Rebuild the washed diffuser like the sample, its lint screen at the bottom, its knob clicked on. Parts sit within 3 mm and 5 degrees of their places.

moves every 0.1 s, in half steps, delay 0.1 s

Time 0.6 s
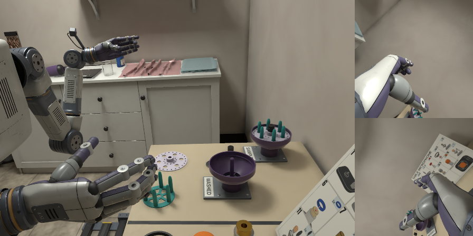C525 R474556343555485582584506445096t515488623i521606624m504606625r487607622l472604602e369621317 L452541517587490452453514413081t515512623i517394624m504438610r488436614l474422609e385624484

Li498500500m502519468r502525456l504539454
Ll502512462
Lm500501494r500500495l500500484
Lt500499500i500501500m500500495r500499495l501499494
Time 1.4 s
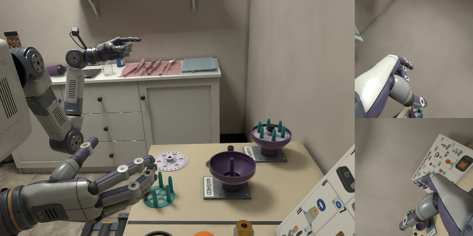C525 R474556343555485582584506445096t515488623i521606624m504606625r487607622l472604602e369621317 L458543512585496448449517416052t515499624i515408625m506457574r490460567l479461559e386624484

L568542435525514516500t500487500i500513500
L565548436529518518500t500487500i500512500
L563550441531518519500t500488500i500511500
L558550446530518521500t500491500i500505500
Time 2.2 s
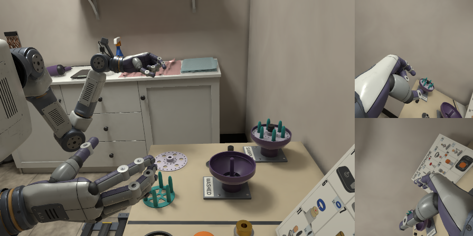C525 R474556343555485582584506445096t515488623i521606624m504606625r487607622l472604602e369621317 L483565488565541436424530442022t515479624i515428625m506457574r490460567l479461559e388622491

L549548457531518519500t500494499i500506499m500499500r500500499l500501500
L549550457529518518500t500503501i499495501m500500501l500500501
L547550456528518520500r500500501
L547550456528516520500
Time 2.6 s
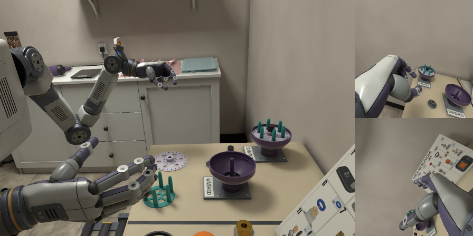C525 R474556343555485582583506445096t515488623i521606624m504606625r487607622l472604602e368621317 L493576478550563440414530460018t515476624i515430625m506457574r490460566l479461560e394617499

L547550456531516519500
L548552454531518519500
L548552454529518518500
L548556454529518518500
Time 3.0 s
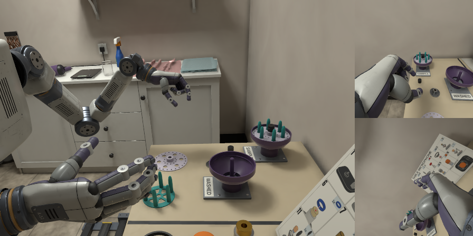C525 R474556343555485582583506445096t515488623i521606624m504606625r487607622l472604602e368621317 L502588469533580450406524477021t515478624i515428625m506457574r490460566l479461560e405612503

L551558453529518518500
L551562451529518518500
L552564449529516518500
L553570448529516518500
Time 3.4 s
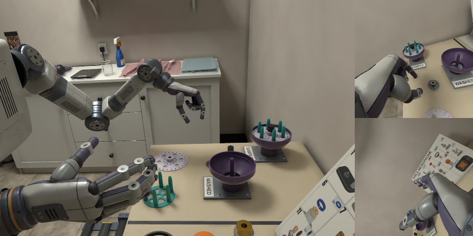C525 R474556343555485582583506445096t515488623i521606624m504606625r487607622l472604602e369621317 L512601459515593466401514494021t515478624i515428625m506457574r490460566l479461560e417607501

L554576446527516517500
L554580446525516516500
L543572454521514512500
L529558471514508507500
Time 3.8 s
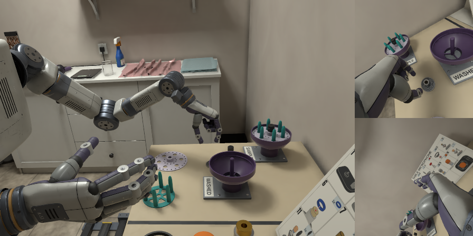C525 R474556343555485582583506445096t515488623i521606624m504606625r487607622l472604602e368621317 L522617449501599483400502507021t515478624i515428625m506457574r490460566l479461560e429603493

L513536486507504503500
L504514495
hold
hold
L500502500
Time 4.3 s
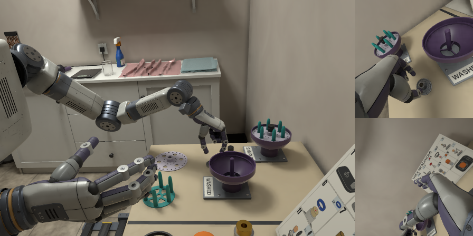C525 R474556343555485582584506445096t515488623i521606624m504606625r487607622l472604602e368621317 L524622448499599486400500509021t515478624i515428625m506457574r490460566l479461560e431603490

L498514499
L497528501
L497536501
L500532500
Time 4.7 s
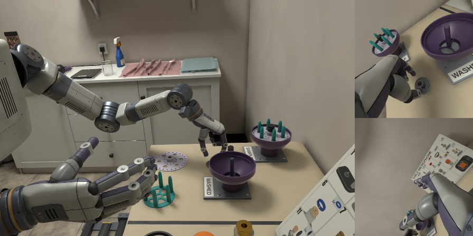C525 R474556343555485582584506445096t515488623i521606624m504606625r487607622l472604602e368621317 L524627448499599486400500509021t515478624i515428625m506457574r490460566l479461560e429605490

L500526500
L500520500
hold
hold
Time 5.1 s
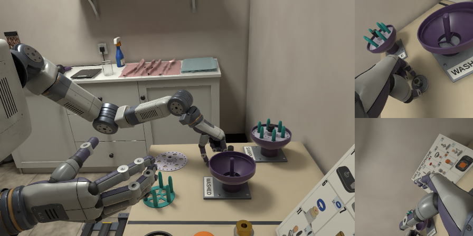C525 R474556343555485582584506445096t515488623i521606624m504606625r487607622l472604602e368621317 L524631448499599486400500509021t515478624i515428625m506457574r490460566l479461560e428606490

hold
L500500500t500494500i500505500
hold
hold
Lt500496500i500505500
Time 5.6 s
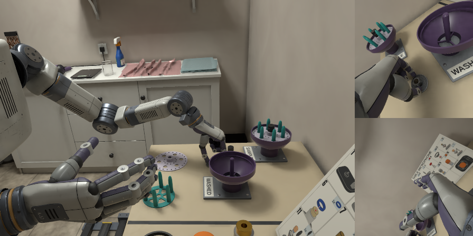C525 R474556343555485582584506445096t515488623i521606624m504606625r487607622l472604602e368621317 L524631448499599486400500509013t515473624i515432625m506457574r490460566l479461560e428606490

Lt500496500i500505500
Lt500496500i500505500
Lt499496500i500505500
Lt499496500i500505500
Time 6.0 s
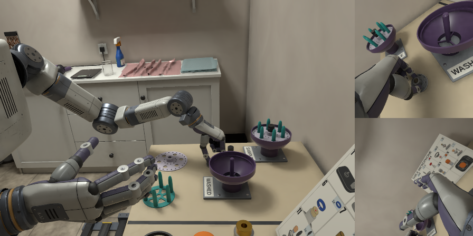C525 R474556343555485582584506445096t515488623i521606624m504606625r487607622l472604602e368621317 L524631448499599486400500509007t515469625i515437626m506457574r490460566l479461560e428606490

Lt500498499i500503499
Lt501494498i501506498m500500498r500500498l500500498
L500498500t502490496i502510496m500500497r500500497
L500480500l501500497
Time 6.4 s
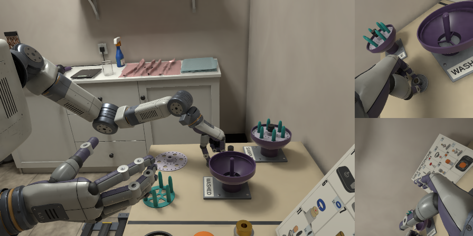C525 R474556343555485582584506445096t515488623i521606624m504606625r487607622l472604602e368621317 L524631448499599486400500509006t515468624i516439625m506457573r490460564l478461558e428606490

L501458498t501489497i501510497m500500497r500500497
L502434496m500500497r500500497l501499498
L502418492t501489497m500500497l501500498
L507408481t501489497i502511497m500500497r500500497l500500498
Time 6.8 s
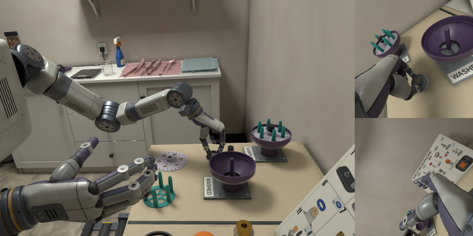C525 R474556343555485582584506445096t515488623i521606624m504606625r487607622l472604602e368621317 L524619447499599486400500509005t515468624i515439625m506456569r490460561l479460556e432603490

L509412467m500500497l500500498
L516422446t501488497m500500497r500499497l500500498
L521436431m500500497l500499498
L525454419i501512496m500500497r500499498l500499498
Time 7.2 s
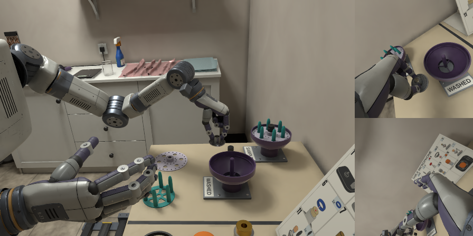C525 R474556343555485582583506445096t515488623i521606624m504606625r487607622l472604602e368621317 L527602437499599486400500509005t515467624i516439625m506456566r490459558l479460553e442596483

L525470413r500499498
L525492414t502487496i502513496m500499498l500499499
L523506422e524480454
L515518449r499498499l500499499e515484483
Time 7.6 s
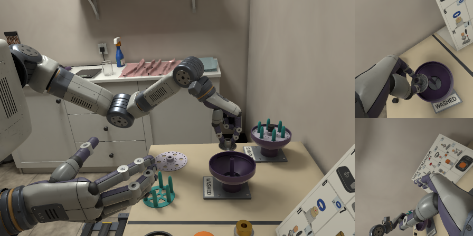C525 R474556343555485582583506445096t515488623i521606624m504606625r487607622l472604602e369621317 L532599419498599486400500509005t516467624i516439625m506455563r490459556l478459552e449590471

L508522473e505494498
L503518493
Li502513495
hold
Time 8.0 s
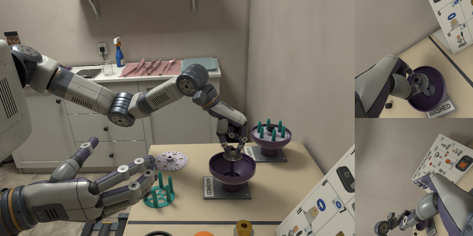C525 R474556343555485582584506445096t515488623i521606624m504606625r487607622l472604602e369621317 L533602416499599486400500509005t516467624i516439625m506455563r490457556l478458551e449590470

hold
L499502502
L496504503499500497500
L496506503
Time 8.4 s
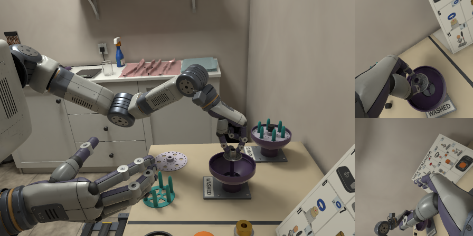C525 R474556343555485582584506445096t515488623i521606624m504606625r487607622l472604602e369621317 L533603416499599486400501509005t516467624i516439625m506455563r490457556l478458551e449590471

L499506502
L500512500
L500518500
L500514500
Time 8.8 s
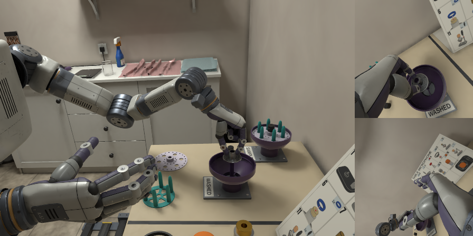C525 R474556343555485582584506445096t515488623i521606624m504606625r487607622l472604602e369621317 L533605416500599486400501509005t516467624i516439625m506455563r490457556l478458551e448592471

hold
hold
hold
L500512500
L500524500502500501500
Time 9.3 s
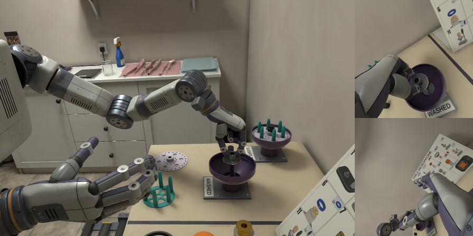C525 R474556343555485582584506445096t515488623i521606624m504606625r487607622l472604602e369621317 L533607416500599486400501509005t516467624i516439625m506455563r490457556l478458551e447592471

L500536500
L500540500
L500544500
L500540500
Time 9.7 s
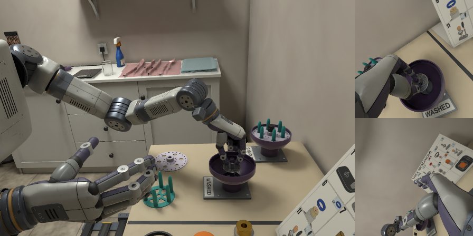C525 R474556343555485582584506445096t515488623i521606624m504606625r487607622l472604602e369621317 L533615416499599487400501509005t516467624i516439625m506455563r490457556l478458551e445595471

L500532500
L500526500
L500520500
L500512500
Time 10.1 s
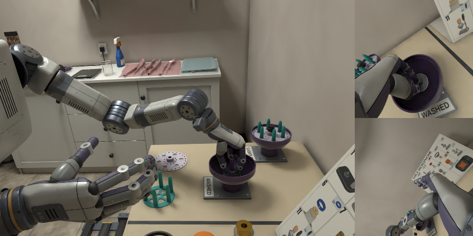C525 R474556343555485582584506445096t515488623i521606624m504606625r487607622l472604602e369621317 L533621416499599486400501509005t516467624i516439625m506455563r490457556l478458551e444597471

hold
hold
Lt501490497i502509497
Lt500496499i500503499
Lt500501500i500499500
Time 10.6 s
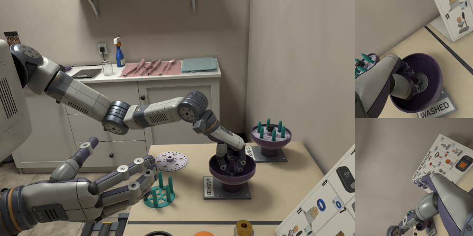C525 R474556343555485582584506445096t515488623i521606624m504606625r487607622l472604602e369621317 L533621416499599486400501509006t516467624i516438625m506455563r490457556l478458551e443597471

Lt500503500i499497500
Lt500505500i500496500
Lt500510500i500491500m500501505r500502504l501502503
Lt500507500i500493500m500501504r500501504l500501503
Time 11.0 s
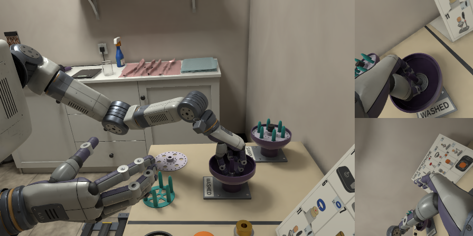C525 R474556343555485582584506445096t515488623i521606624m504606625r487607622l472604602e369621317 L533622416499599486400501509014t516473624i515433625m506456564r490458556l478458551e443597471

Li500496500m500502508r500502507l500501504
Lm500500506l500501502
Lm500500506r500500504l501502504
L500496500m500500502r500500502
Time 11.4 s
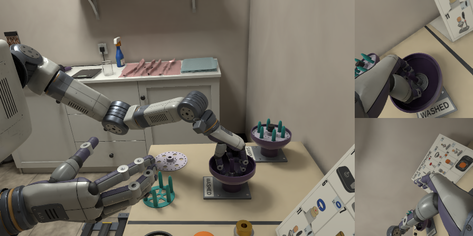C525 R474556343555485582584506445096t515488623i521606624m504606625r487607622l472604602e369621317 L533621416499599486400501509019t515477624i515429625m506457572r490459563l478460556e443597471

L500470500m500500502r500500502l501501503
L500440500500498500500r500500502
L493416501494496499500r500500502l500500502
L479406501486492498500
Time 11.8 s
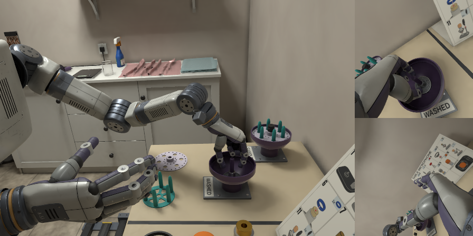C525 R474556343555485582584506445096t515488623i521606624m504606625r487607622l472604602e369621317 L532611416500599485400501508019t515477624i515429625m506457574r490459566l479461559e446595471

L457412507477488498500
L433430511472486498500
L415456511469484496500e452544533
L405476511467482496500e436556534
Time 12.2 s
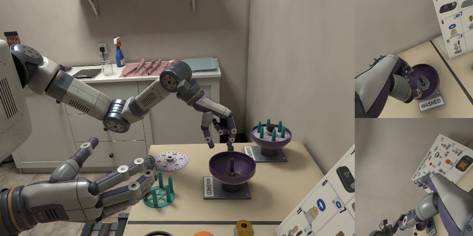C525 R474556343555485582584506445096t515488623i521606624m504606625r487607622l472604602e369621317 L520595417505594467400505497019t515477624i515429625m506457574r490459566l478461560e441599476

L402494512464482496500e421566527
L405506511464484496500
L405518509466484497500
L405526509466482497500
